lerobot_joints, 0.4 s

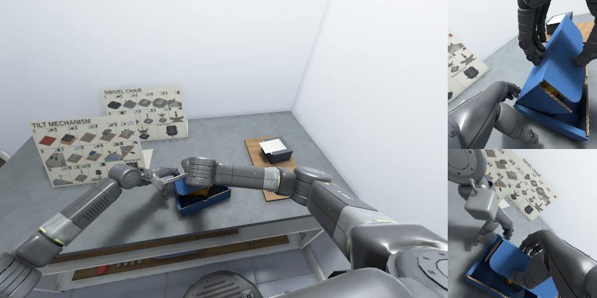R joints 52 19 -71 109 18 -87 64, 453 11 914, 8 2 -100, 98 18 8, 47, tips 15 14 124, 21 77 125, 4 77 125, -13 77 121, -28 78 109. L joints 43 34 -58 86 63 -50 8, 497 95 822, -15 -21 -97, -83 56 1, 91, tips 15 6 124, 21 -100 125, 4 -99 126, -12 -100 122, -28 -99 105. Torso joints 348. Base. Head -14 45. Camera 75 -19 1442, 68 -17 -71, -24 -97 0
{"right_j1.pos": 51.6, "right_j2.pos": 19.3, "right_j3.pos": -70.7, "right_j4.pos": 108.6, "right_j5.pos": 17.8, "right_j6.pos": -86.7, "right_j7.pos": 64.3, "right_grip.pos": 49, "right_thumb_x.pos": 14.8, "right_thumb_y.pos": 14.4, "right_thumb_z.pos": 123.9, "right_index_x.pos": 20.8, "right_index_y.pos": 76.6, "right_index_z.pos": 125.2, "right_middle_x.pos": 4.1, "right_middle_y.pos": 76.5, "right_middle_z.pos": 124.9, "right_ring_x.pos": -12.8, "right_ring_y.pos": 77.0, "right_ring_z.pos": 121.3, "right_little_x.pos": -27.9, "right_little_y.pos": 78.4, "right_little_z.pos": 108.9, "left_j1.pos": 43.1, "left_j2.pos": 34.3, "left_j3.pos": -57.8, "left_j4.pos": 86.0, "left_j5.pos": 62.6, "left_j6.pos": -49.9, "left_j7.pos": 8.1, "left_grip.pos": 94, "left_thumb_x.pos": 15.3, "left_thumb_y.pos": 6.0, "left_thumb_z.pos": 124.4, "left_index_x.pos": 20.9, "left_index_y.pos": -100.0, "left_index_z.pos": 125.5, "left_middle_x.pos": 4.1, "left_middle_y.pos": -99.4, "left_middle_z.pos": 125.6, "left_ring_x.pos": -12.1, "left_ring_y.pos": -100.5, "left_ring_z.pos": 121.9, "left_little_x.pos": -27.9, "left_little_y.pos": -99.3, "left_little_z.pos": 105.0, "t1.pos": 348.2, "forward.pos": 0.0, "left.pos": 0.0, "turn_left.pos": 0.0, "pan.pos": -14.0, "tilt.pos": 44.9}

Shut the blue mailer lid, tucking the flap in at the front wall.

{"right_j1.pos": 48.1, "right_j2.pos": 21.3, "right_j3.pos": -75.3, "right_j4.pos": 110.1, "right_j5.pos": 7.1, "right_j6.pos": -81.7, "right_j7.pos": 69.1, "right_grip.pos": 31, "right_thumb_x.pos": 15.4, "right_thumb_y.pos": 23.5, "right_thumb_z.pos": 124.0, "right_index_x.pos": 20.5, "right_index_y.pos": 72.9, "right_index_z.pos": 124.9, "right_middle_x.pos": 4.6, "right_middle_y.pos": 76.0, "right_middle_z.pos": 124.5, "right_ring_x.pos": -12.8, "right_ring_y.pos": 71.0, "right_ring_z.pos": 121.3, "right_little_x.pos": -27.9, "right_little_y.pos": 73.4, "right_little_z.pos": 108.9, "left_j1.pos": 43.1, "left_j2.pos": 34.3, "left_j3.pos": -57.8, "left_j4.pos": 86.0, "left_j5.pos": 62.6, "left_j6.pos": -49.9, "left_j7.pos": 8.1, "left_grip.pos": 94, "left_thumb_x.pos": 15.3, "left_thumb_y.pos": 6.9, "left_thumb_z.pos": 124.5, "left_index_x.pos": 20.7, "left_index_y.pos": -100.1, "left_index_z.pos": 125.3, "left_middle_x.pos": 4.1, "left_middle_y.pos": -99.6, "left_middle_z.pos": 125.6, "left_ring_x.pos": -12.2, "left_ring_y.pos": -100.3, "left_ring_z.pos": 121.9, "left_little_x.pos": -28.0, "left_little_y.pos": -99.8, "left_little_z.pos": 105.1, "t1.pos": 348.2, "forward.pos": 0.0, "left.pos": -0.2, "turn_left.pos": 0.0, "pan.pos": -14.0, "tilt.pos": 44.9}
